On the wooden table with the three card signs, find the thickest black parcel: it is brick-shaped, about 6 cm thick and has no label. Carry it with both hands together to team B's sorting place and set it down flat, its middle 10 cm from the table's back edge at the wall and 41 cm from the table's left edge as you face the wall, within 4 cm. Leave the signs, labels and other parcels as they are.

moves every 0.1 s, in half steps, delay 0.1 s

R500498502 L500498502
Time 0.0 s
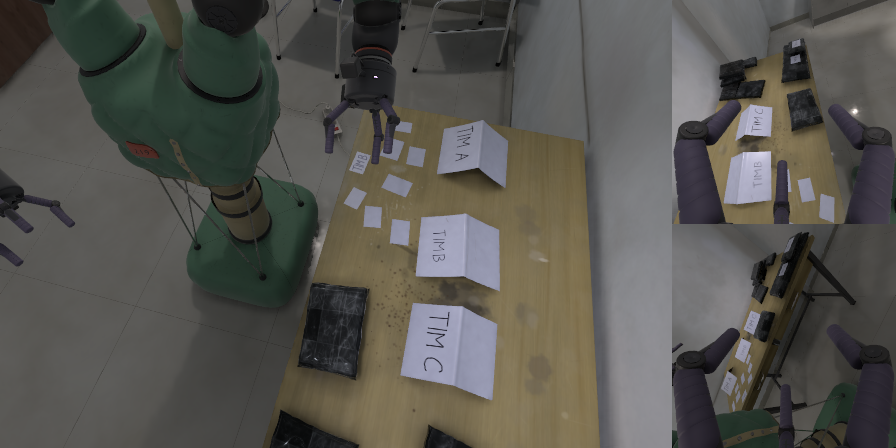C562 R372648320573538443432537437102e314544384 L510627349491545411401487504102e489517399

R518492496496496502500 L498496498
R546484483490490502500 L496492490500498504500
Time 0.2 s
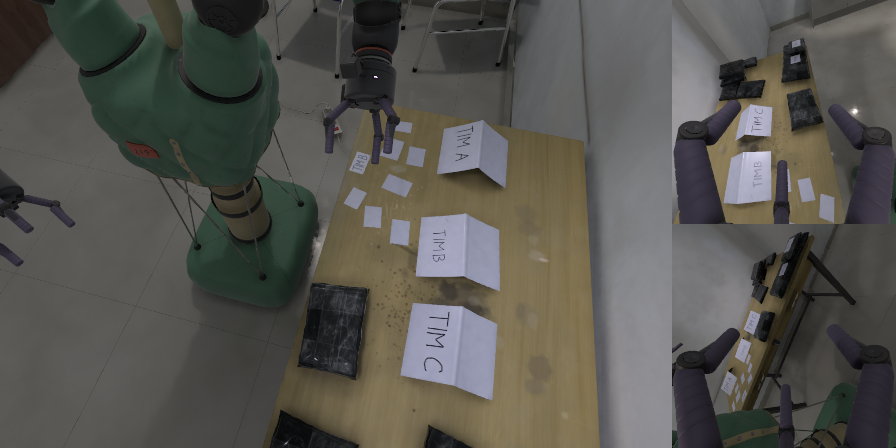C562 R372648320573538444432537437102e314544384 L510627348491545411401487504102e489517399

R580474471484484504500 L494490482502498506500
R605466460478478506500 L492488474502496508500
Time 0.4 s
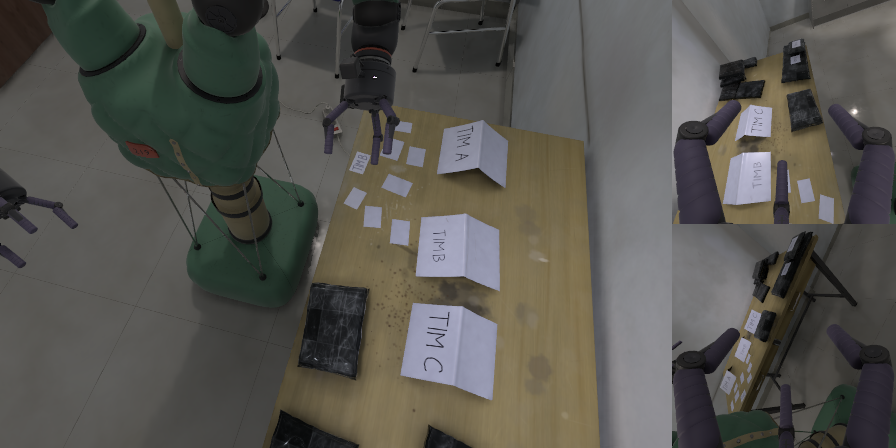C562 R377647318575537445434534433102e317544382 L510626347491545411401486503102e488516399

R621462454474476508500 L492486470502496508500
R629460452472474508500 L490486470502496510500
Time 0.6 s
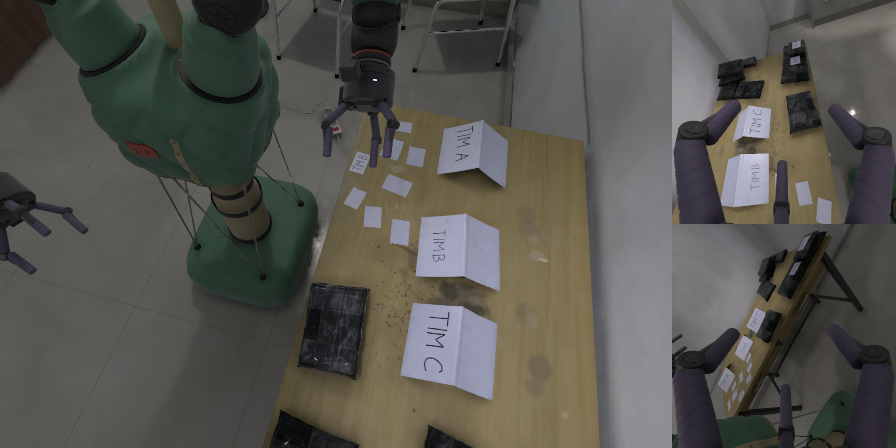C562 R386644314577535448438528427102e322543378 L509625345491545411401484502102e486515399

R633460450472472508500 L490486470502496510500
R633458450472472508500 L490486470502496510500
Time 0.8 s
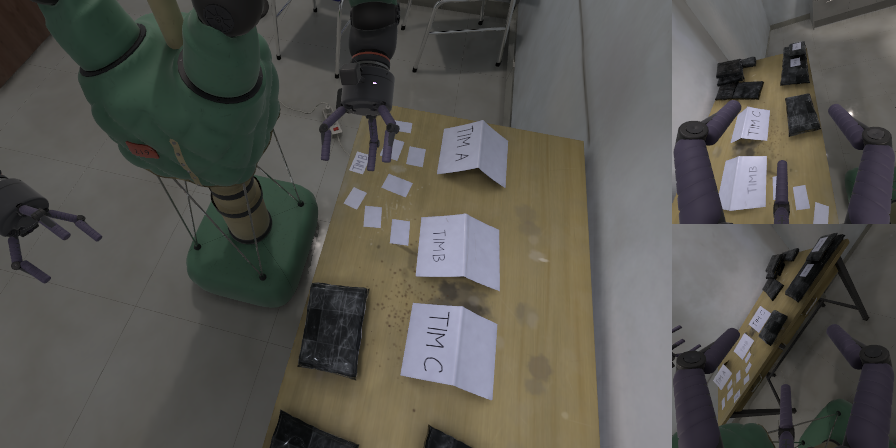C562 R397642310580534451443521421102e329543374 L508625342490546412402481501102e485514399

R631458450470472508500 L489484468502496510500
R631458452470472508500 L489484468502496510500
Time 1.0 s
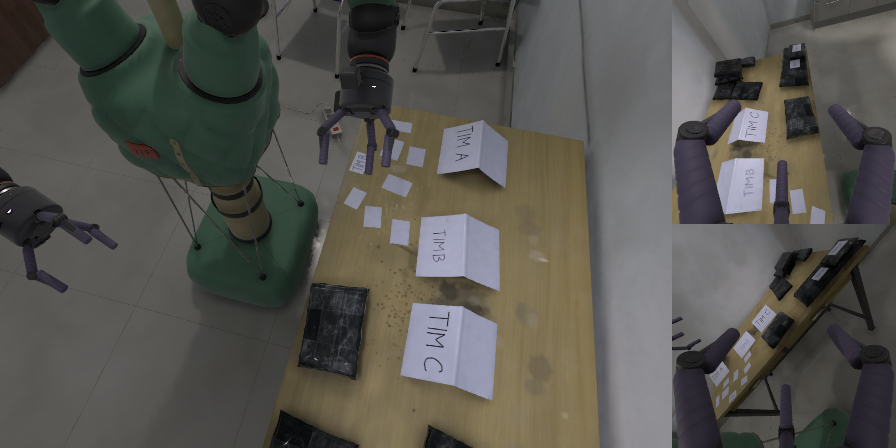C562 R407639306583532455449513415102e335542370 L508624339490546412402478500102e484514399

R631458452470472508500 L489484468502496510500
R631458450472474508500 L488484470504498510500
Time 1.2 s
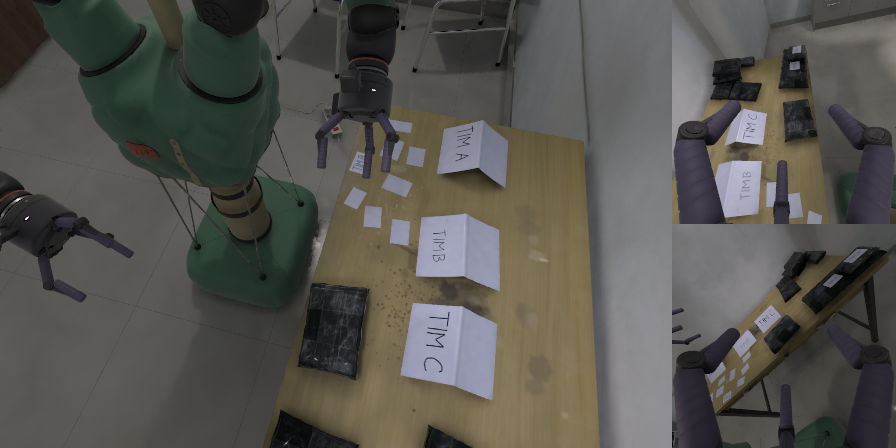C562 R417636302586531459455505411102e342543367 L507623337490546412403476498102e483513399

R633458450472474508500 L489484468502496510500
R633458450472474508500 L489484468502496508500
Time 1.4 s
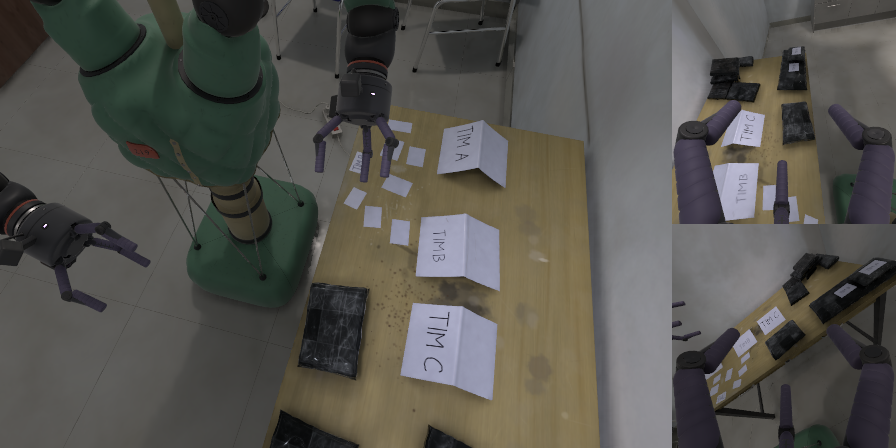C562 R428633298588530463462498408102e348543364 L506622334489547413404473497102e482512400

R631458450472472508500 L487486468502496508500
R631458450472472508500 L488484470502496510500
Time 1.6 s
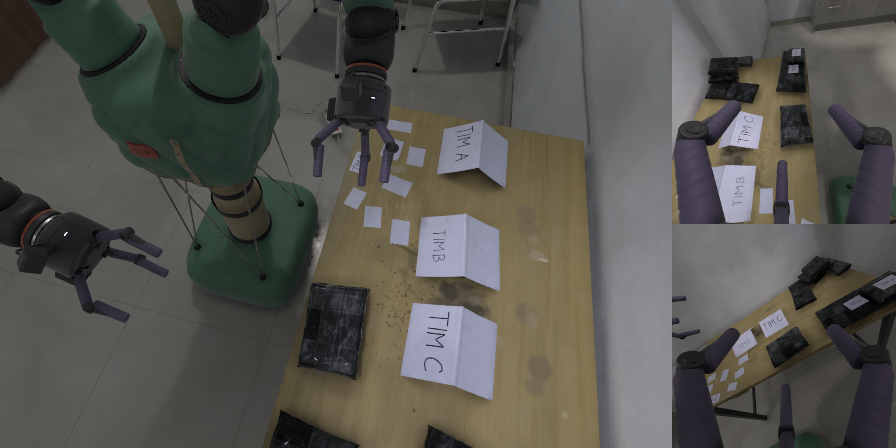C562 R438630294590530467469490405102e355544361 L505621331489547413404471496102e481512400

R629458452472472508500 L488484470502496510500
R629458452470472508500 L490484470502496510500
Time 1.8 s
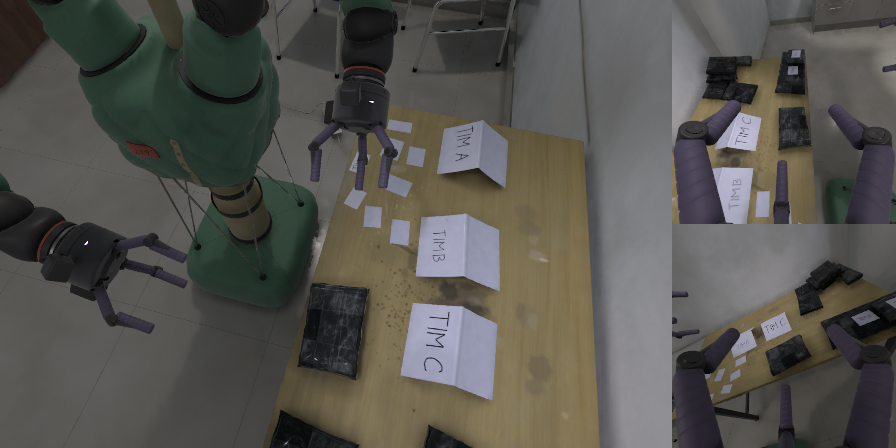C562 R449627290591530473477482404102e362545358 L505620329489548413405468495102e480511401

R629458450470474508500 L489486468504498510500
R629458450470474508500 L487484468502498510500
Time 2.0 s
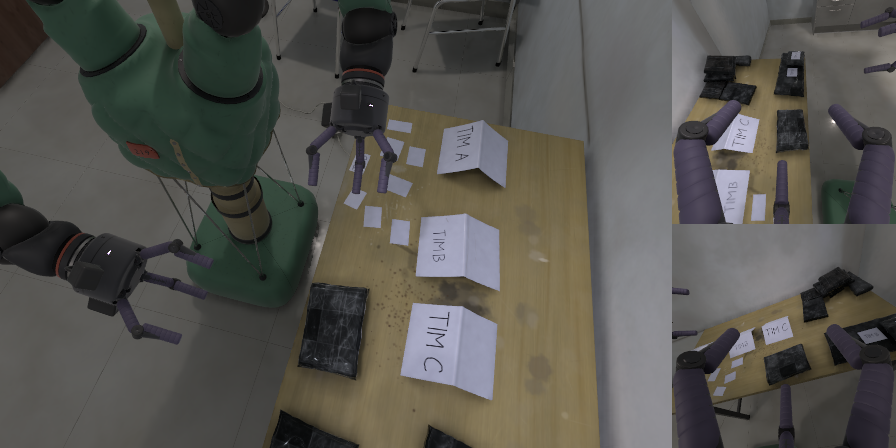C562 R459624286593530477485474405102e369547356 L504619326488548413406466493102e480511401

R629460450472474508500 L487484468502496510500
R629460450472474506500 L487484468502496508500
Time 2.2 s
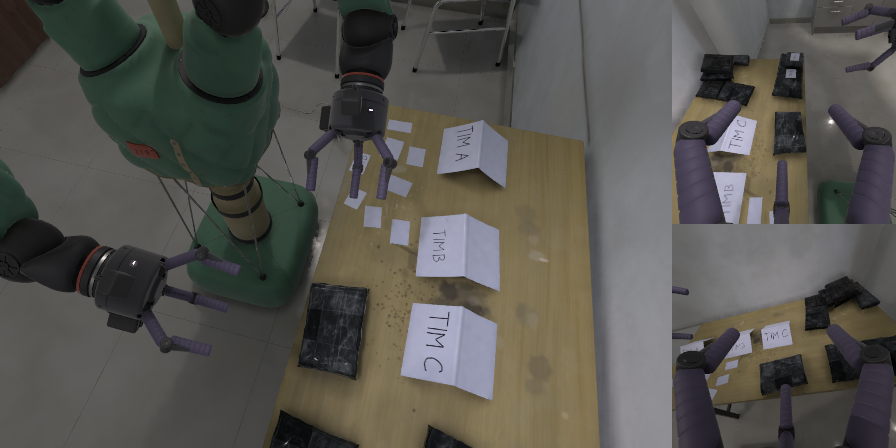C562 R469621282593531482493467406102e376550353 L503618323488549414407463493102e480510401

R629460450472474506500 L488484470502496508500
R627460450472474508500 L488484470502496508500
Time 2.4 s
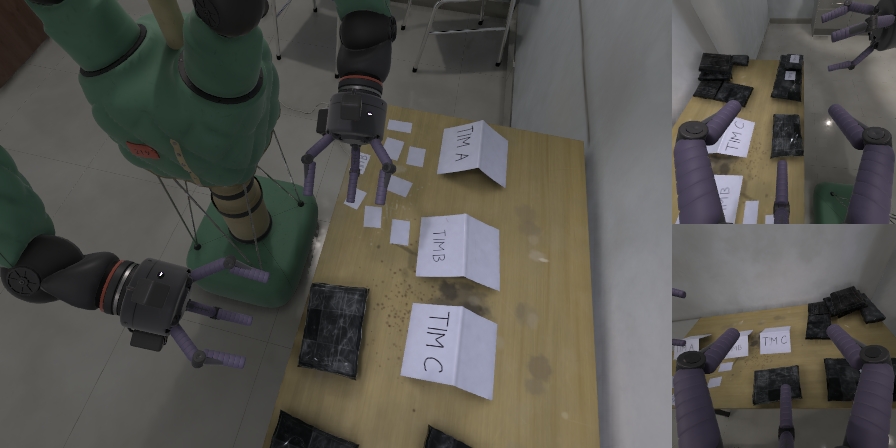C562 R479618277594531487500460408102e383554350 L502617320488549414408461491102e479510402

R619462454474476508500 L490486472502496510500
R605466460476478506500 L492486474
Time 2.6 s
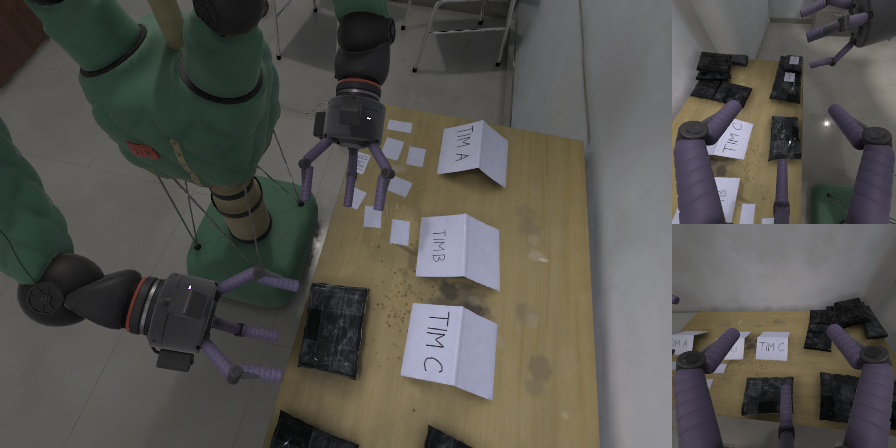C562 R490615273594533491508454412102e391560348 L501616318487550414409459490102e479510402

R576474471482484504500 L492490482502498506500
R542484483
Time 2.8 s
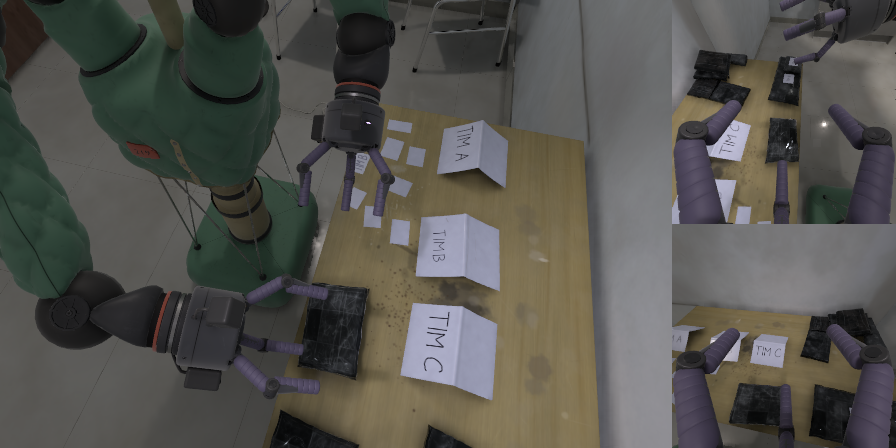C562 R497614271594534495514449415102e397567346 L501616316487550414410457489102e480510402

hold
R502492498
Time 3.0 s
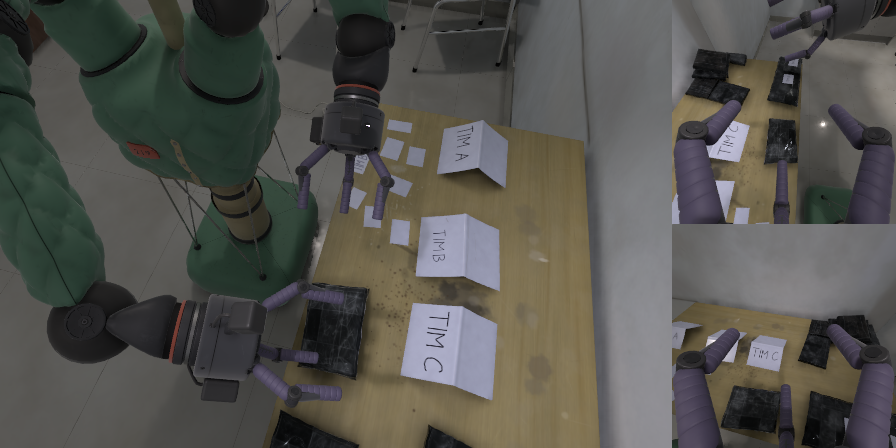C562 R499613270594534496515448416102e399569346 L501616315487550414411457488102e480510402

hold
L500496502
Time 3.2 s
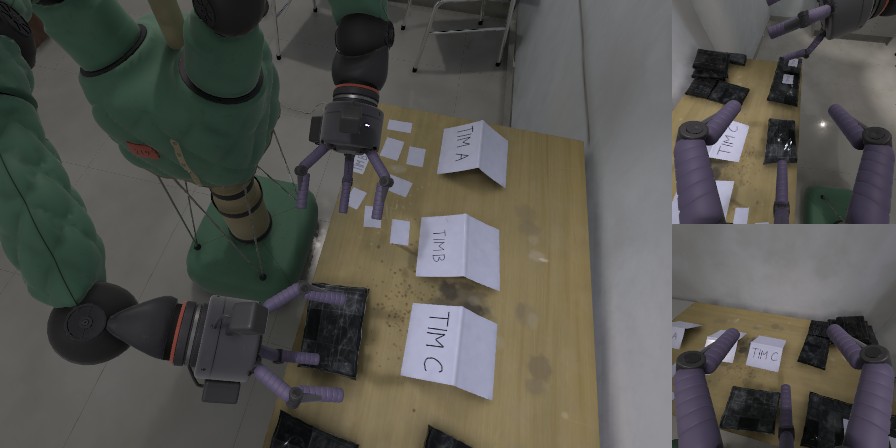C562 R499613269594534496515448416102e399569346 L501615315487550414411457488102e480510403

L500496502
R498500504 L500498502
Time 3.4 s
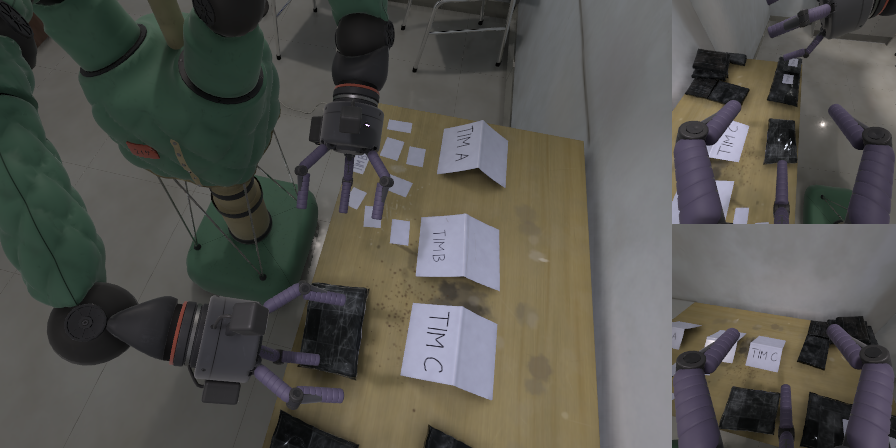C562 R499613269594534496515448416102e399569346 L501616315487550414411457488102e480510402

R498506504e502514498 L498506504e504512496
R498516504e502524498 L498516504e504522496
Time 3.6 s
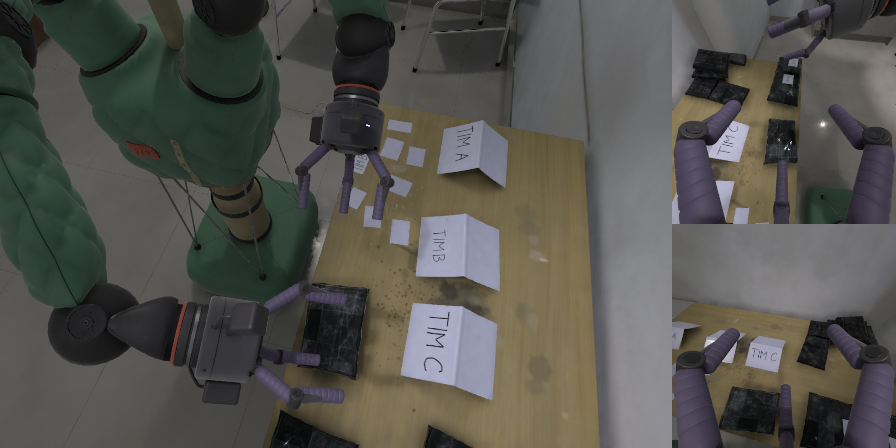C562 R499613269594534495515447416102e399570346 L501616315487550414411457488102e480510402

R498530502e502538498 L498530502e504536498
R498542502e502552498 L498540502e504548498
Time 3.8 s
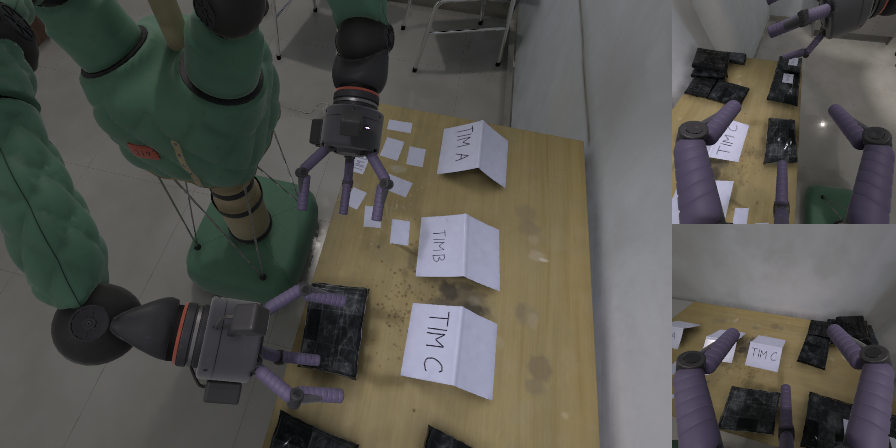C562 R499615269594534495515447416102e399572345 L501618315487550414411457488102e480512402

R498554504e502562498 L498552502e504558496
R498564504e504568498 L498564502e512564490
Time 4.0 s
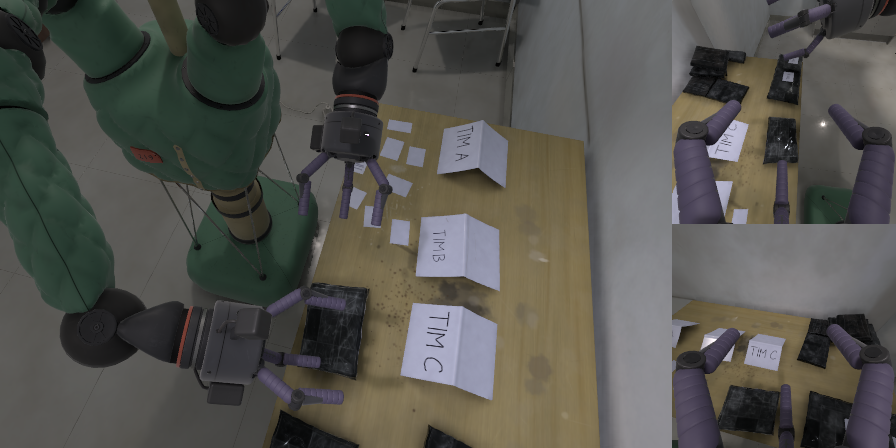C562 R499620269594534495515448416102e399576345 L501622315487550414411457488102e480516402

R498558504e504564498 L498562502e514560488
R498552504e502558498 L498552504e510554492
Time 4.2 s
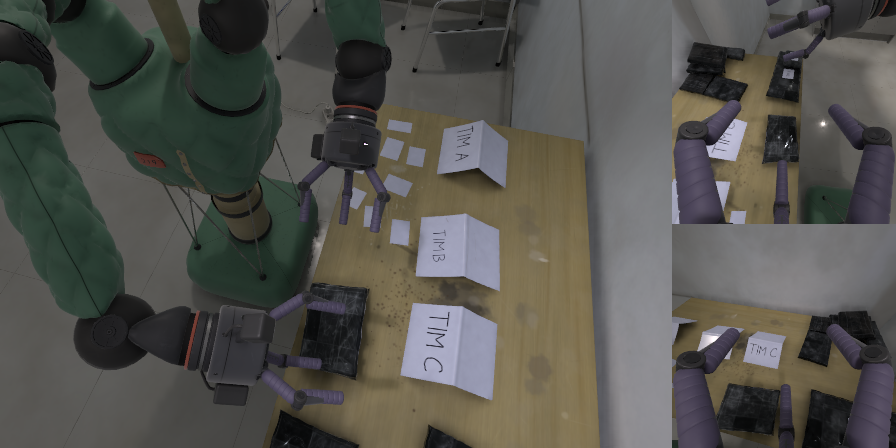C562 R499625269594534495515447416102e399581345 L501628315487550414411457488102e481521401

R498552504e502560498 L498550504e506554496
R498554502e502564498 L498554504e504560496
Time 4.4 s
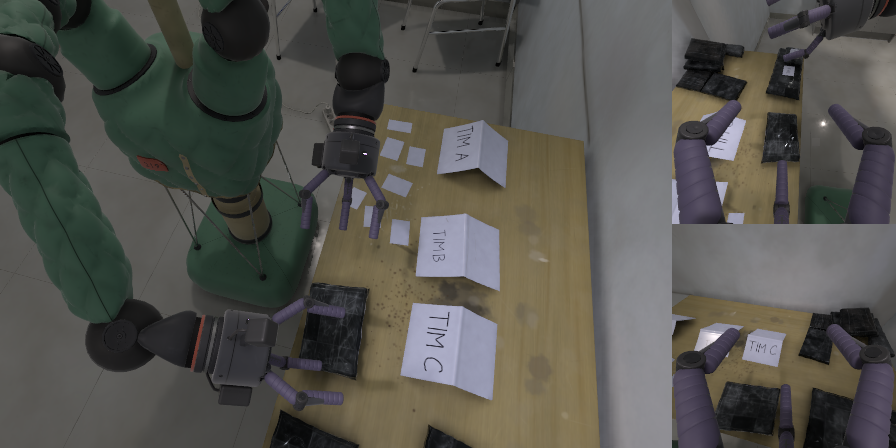C562 R499629269594534495515447416102e399584345 L501632315487550414411457488102e481525401

R498552504e502562500 L498552502e504558498
R498552502e502564500 L500552502e502560498
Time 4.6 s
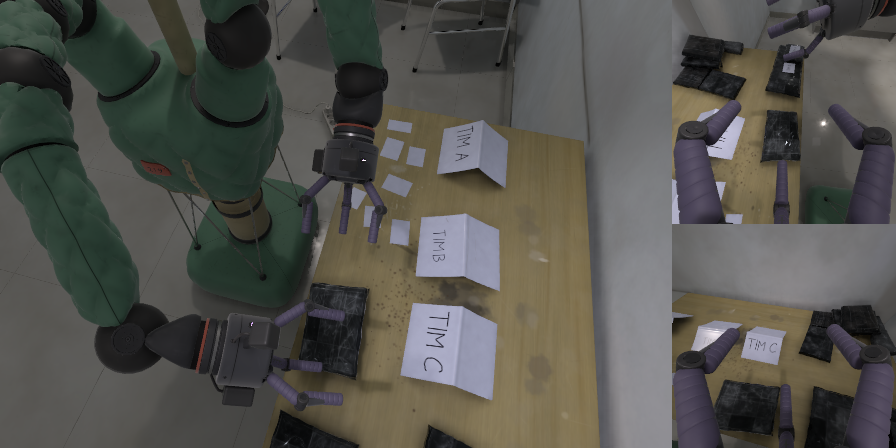C562 R499634269594534495515447416102e399589345 L501636315487550414411457488102e481530401

R498552502e502562500 L500552502e504558496
R498546504e502556500 L498546504e502552498
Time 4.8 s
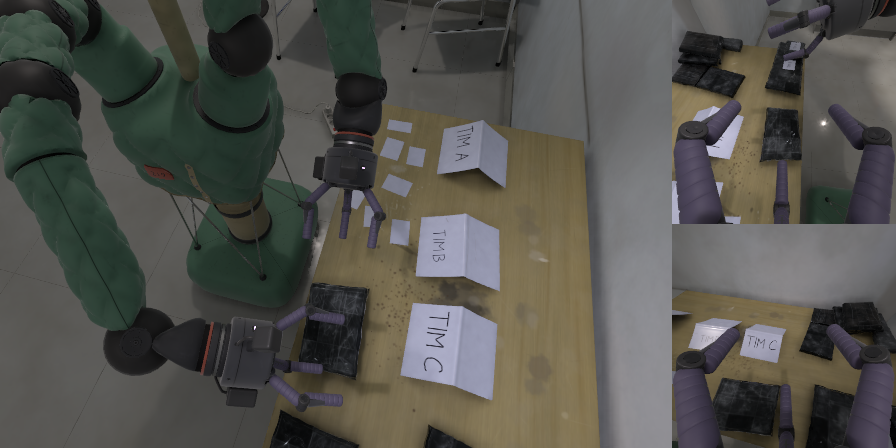C562 R499638269594534495515447416102e399594345 L501641315487550414411457488102e481534401

R498544504e502554500 L498544502e504550496
R498540502e502550500 L498542502e504546498
